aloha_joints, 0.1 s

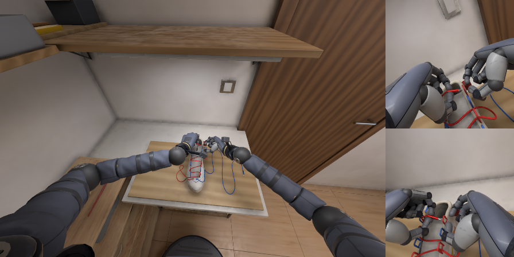R joints 32 33 -54 94 38 -29 74, 574 -21 987, 6 81 -59, 100 -9 -3, 5, tips 18 33 107, 18 62 108, 6 43 74, -10 40 66, -21 39 59. L joints 47 31 -77 103 -6 -55 88, 579 16 998, 38 -28 -88, -91 7 -41, 0, tips 17 -36 106, 20 -53 108, 6 -44 66, -10 -41 59, -22 -41 54. Torso joints 845. Base. Camera 132 7 1560, 71 6 -70, 8 -100 0
[0.823, 0.533, -1.352, 1.799, -0.100, -0.963, 1.528, 0.00, 0.017, -0.036, 0.106, 0.020, -0.053, 0.108, 0.006, -0.044, 0.066, -0.010, -0.041, 0.059, -0.022, -0.041, 0.054, 0.556, 0.570, -0.937, 1.645, 0.667, -0.508, 1.298, 0.05, 0.018, 0.033, 0.107, 0.018, 0.062, 0.108, 0.006, 0.043, 0.074, -0.010, 0.040, 0.066, -0.021, 0.039, 0.059, 0.845, 0.000, 0.000, 0.000]

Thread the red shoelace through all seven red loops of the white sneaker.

[0.821, 0.533, -1.351, 1.796, -0.103, -0.960, 1.530, 0.00, 0.018, -0.039, 0.105, 0.020, -0.051, 0.106, 0.006, -0.044, 0.066, -0.010, -0.041, 0.059, -0.021, -0.041, 0.054, 0.563, 0.571, -0.952, 1.635, 0.660, -0.493, 1.310, 0.05, 0.018, 0.032, 0.106, 0.019, 0.062, 0.108, 0.006, 0.044, 0.074, -0.010, 0.041, 0.066, -0.021, 0.039, 0.059, 0.845, 0.000, 0.000, 0.000]
